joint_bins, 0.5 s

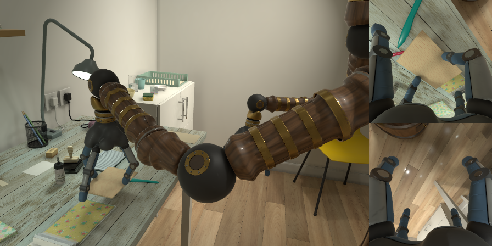R joints 107 53 -116 124 53 -83 37, 433 -395 674, 10 17 -98, 97 -22 6, 195, tips 0 -110 179, 109 0 179, 0 109 179, -109 0 179. L joints 22 56 -57 76 47 -107 35, 791 135 826, 0 0 -100, -100 3 0, 86, tips 0 52 178, 133 0 169, 0 -53 178, -129 0 170. Torso joints 268. Camera 356 839 1275, 26 -91 -32, -96 -29 3

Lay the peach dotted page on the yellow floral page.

128 128 128 128 128 128 128 255 128 128 128 128 128 128 128 128 128 128 128 128 152 127 129 116 122 136 91 92 128 128 128 128 128 128 128 128 128 128 128 128 128
